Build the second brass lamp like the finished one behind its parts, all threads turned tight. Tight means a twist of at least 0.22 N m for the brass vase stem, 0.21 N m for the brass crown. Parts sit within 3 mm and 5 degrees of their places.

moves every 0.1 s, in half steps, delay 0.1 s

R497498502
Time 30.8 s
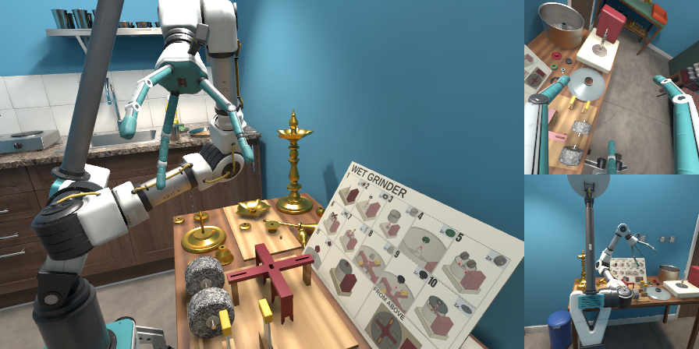C520 R468530350507573432401496485175t500404700i583548700m417548700e467556438

R496494501
R494488499e504500489
R492478499e504492482
R492468499500500497500e500484477
R492458499e493476478
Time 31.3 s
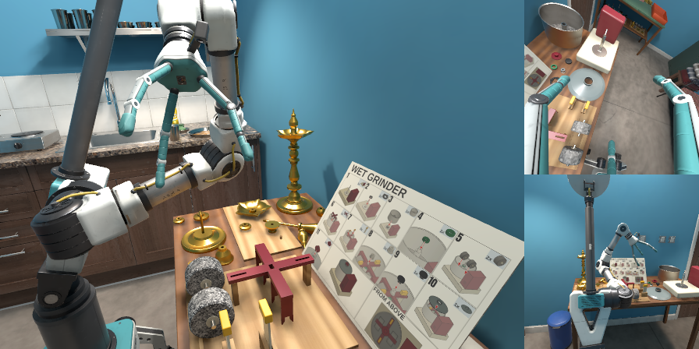C520 R468528350507573432401496485175t500404700i583548700m417548700e467555437

R493448501e487466477
R493440501e484458477
R493432501e483450475
R496434501e481450476
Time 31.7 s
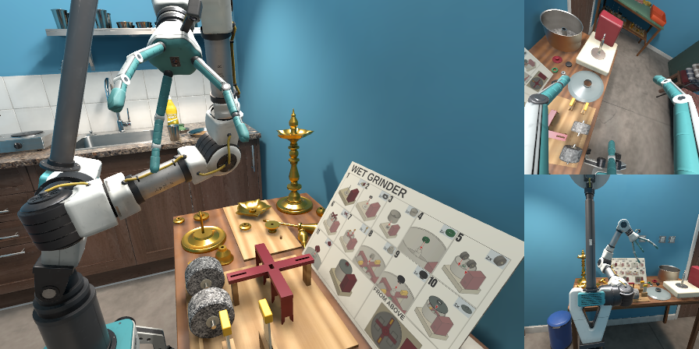C520 R467520349508573432401497485175t500404700i583548700m417548700e465549433

R496436501e480450480
R496442501e477454487
R497444502e477454490
R500446503e477454493
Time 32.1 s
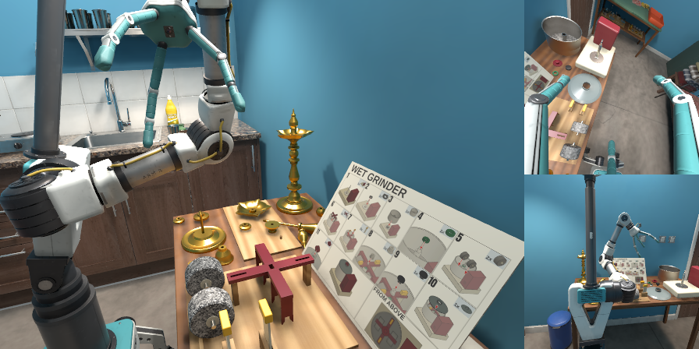C520 R466510349508573432401497485175t500404700i583548700m417548700e462539430

R498446501e475454494
R497446502e475452497
R497446502e476452496
R497446502e476452496
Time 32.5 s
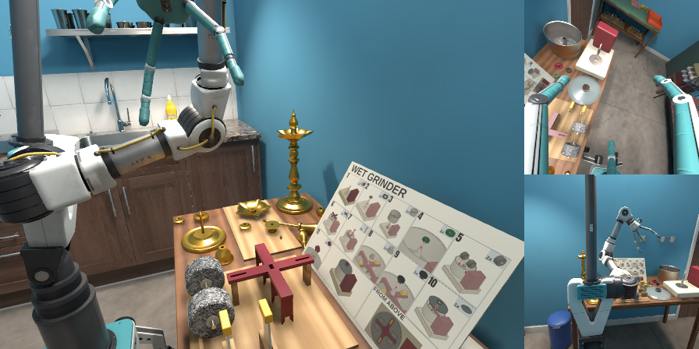C520 R467501349508573432401497485175t500404700i583548700m417548700e457531429

R498444501e478450494
R498446501e478450494
R498444501e478448494
R500442503e478446494
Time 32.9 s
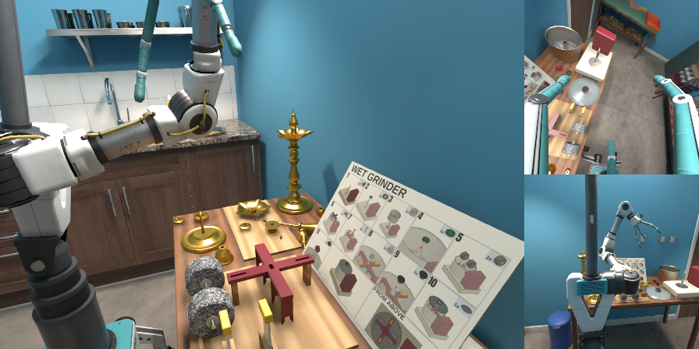C520 R467492349508573432401497485175t500404700i583548700m417548700e453522428

R500440503e479442496
R497446502e482448496
R498450504e483454495
R500448503e485452494
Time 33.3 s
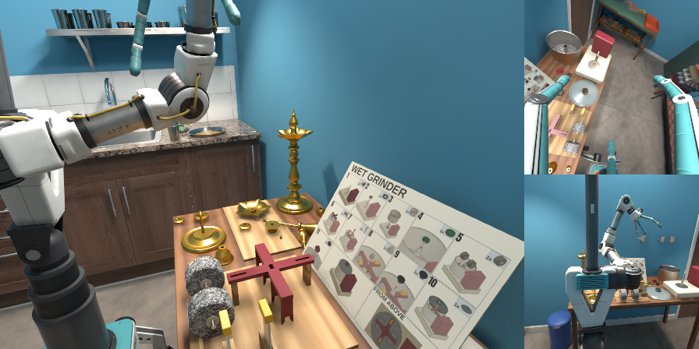C520 R467483349508573432401497485175t500404700i583548700m417548700e449513428

R498444501e485448494
R497442502e485446494
R500444503e486446496
R500446503e488446494
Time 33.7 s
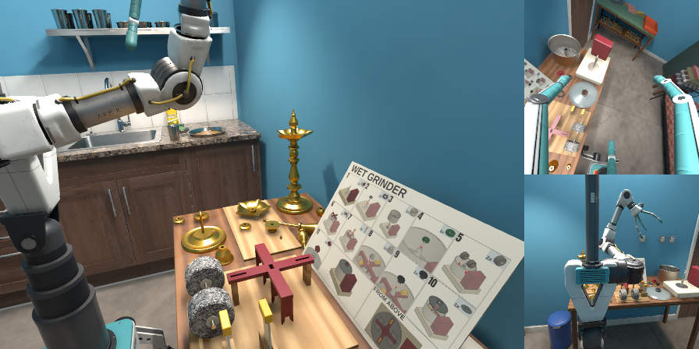C520 R467474349508573432401497485175t500404700i583548700m417548700e447504427

R500446503e488448497
R498442501e489444496
R498440504e491444495
R498444504e492446496
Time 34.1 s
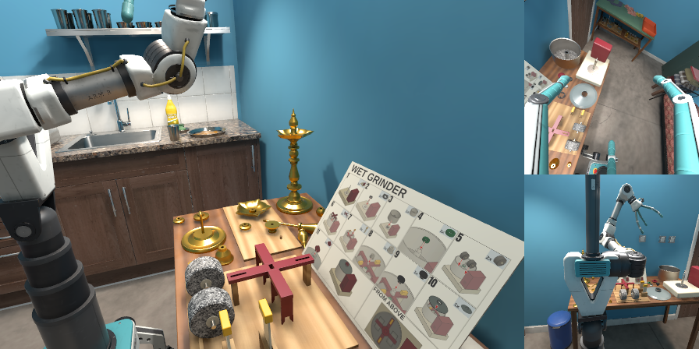C520 R468465349508573432401497485175t500404700i583548700m417548700e444495427

R500444503e492446496
R498448501e493450498
R498450501498500501500e496452498
R497458502e496460501
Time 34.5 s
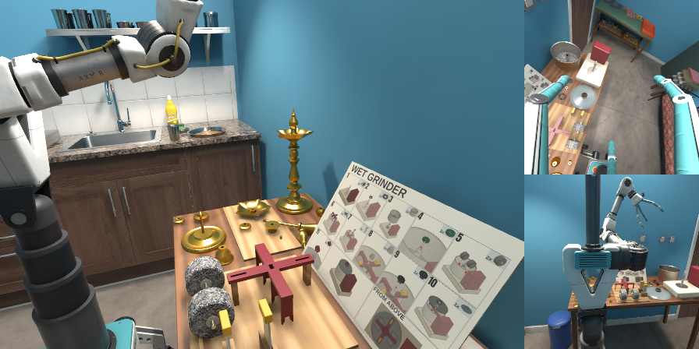C520 R468456350508573432401497485175t500404700i583548700m417548700e443485427

R497466502
R497478502e499478498
R497486502e500488497
hold
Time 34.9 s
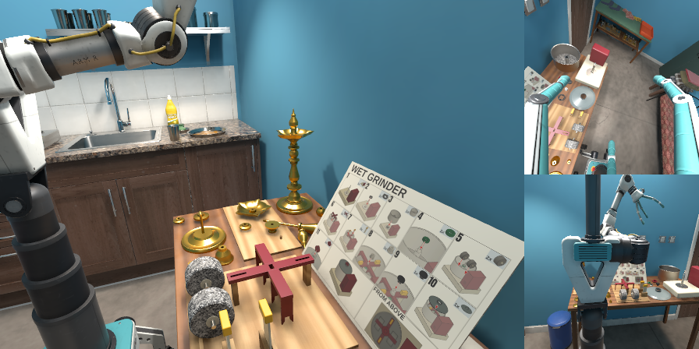C520 R468450350507573432401496485175t500404700i583548700m417548700e442480427

hold
hold
hold
hold
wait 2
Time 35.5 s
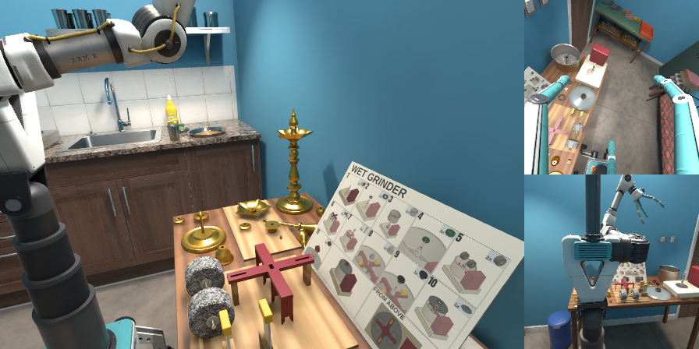C520 R468450350507573432401496485175t500404700i583548700m417548700e442479427

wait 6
R498492520488500497500t500502500i498499500m502499500
R499486541471500492500t500508500i493496500m507496500
R503478569450500488500t500512500i490494500m510494500
R507474586436498487500t500511500i490495500m510495500
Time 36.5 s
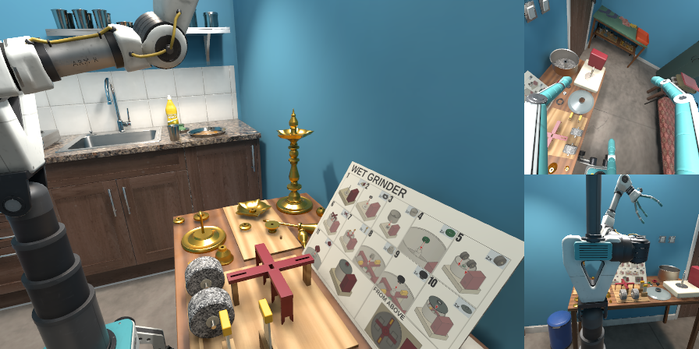C520 R469448352509566426401498486166t500410700i578545700m423545700e441482429

R510476591425498485500t500511500i491495500m509495500e484646522
R515482587420498486500t500511500i491495500m509495500e492660493
R524492573417500489500t500511500i491494500m509494500e497668464
R536506556418500493500t500511500i491494500m509494500
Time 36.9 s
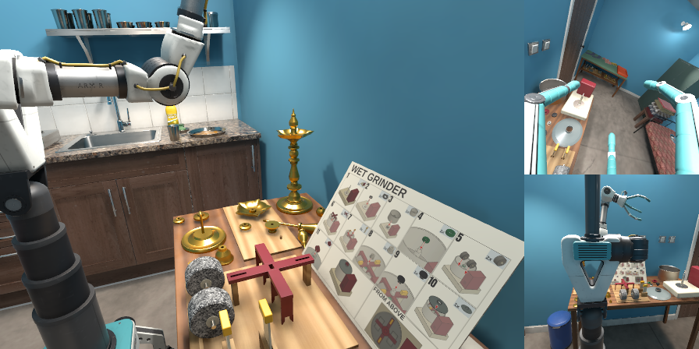C520 R471442366514529405401500485136t500426700i565538700m435538700e438504434

R556530522418498503500t500511500i490494500m509494500
R572550494420498512500t500511500i490495500m510495500
R584554480420494517500t500511500i490495500m510495500
R586544486421490519500t500511500i490494500m510495500
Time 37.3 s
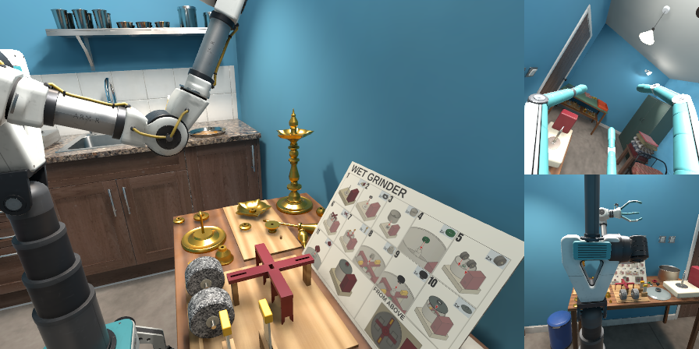C520 R482444369515483403401491486107t500441700i552530700m448530700e437533422

R579520507421482516500t500511500i490494500m510494500
R571502528423476515500t500512498i490494500m510494500
R560490554424470514500t500512487i490494490m510494492
R551488577424466514500t500510482i490494481m510494481
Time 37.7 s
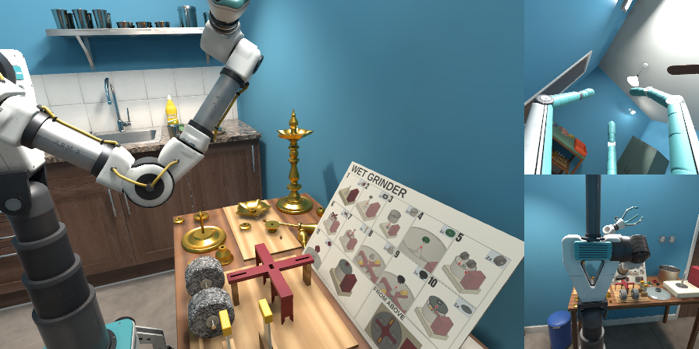C520 R496445371528444422405475484076t500457698i539522699m461523699e433555398

R539492599426464512500t500508497i489494499m511493499
R530496616426462512500t500500497i500500497m500500497
R523502632427458511500t500503497i496498497m504498497e478520388
R516508643427456511500t500512492i486492489m514492489
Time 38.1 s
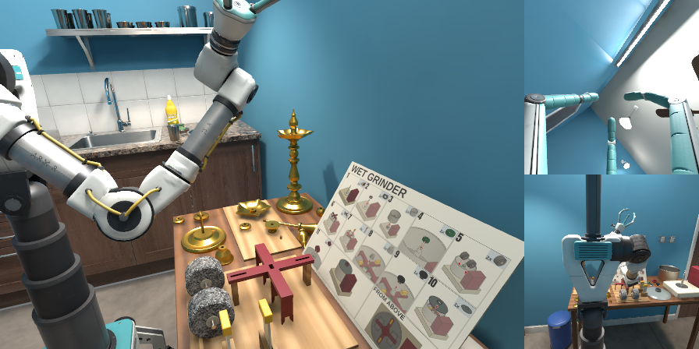C520 R505443390546421459411460479055t500465686i529517689m471517690e428563378

R506518647429456513500t500499497i503502496m497502496
R497528645429458513500t500499499i502501500m498501500
R485546639429458513500t500492500i509505499m491505498
R474558632427458514500
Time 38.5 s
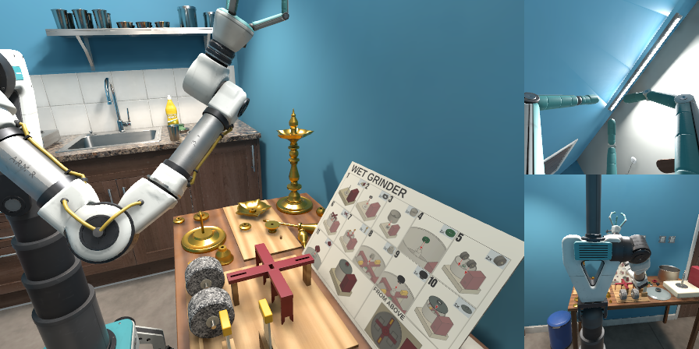C520 R507446417556417506420444477050t500468681i527516683m473516684e426564361

R464574622427460514500
R456582616427460514500
R447592610430462514500e499432386
R445598604430464514500e511406385
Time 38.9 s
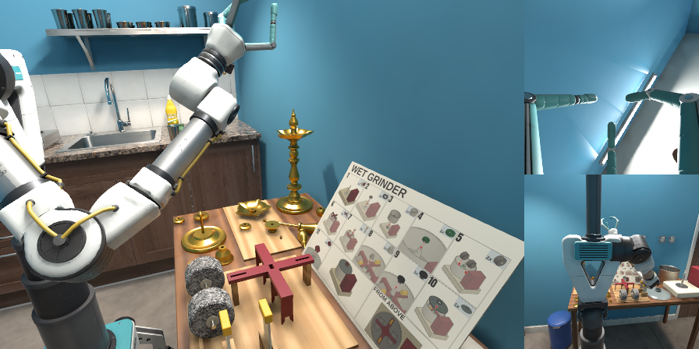C520 R502460441555434551430430486058t500464681i530517681m469518681e424559344

R437604598430466514500e521372381
R434604587431466513500e528348389
R438598567436470512500e524346407
R446590545443476512500e516352426
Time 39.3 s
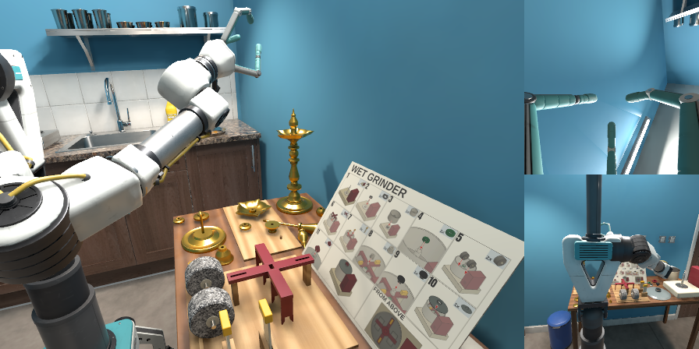C520 R492480459546464581437423502058t500464681i530517681m469518681e427540324

R452582533446480512500e511362446
R453576521447480511500e504366456
R451572513447482511500e501376466
R454572503447482511500e497392474
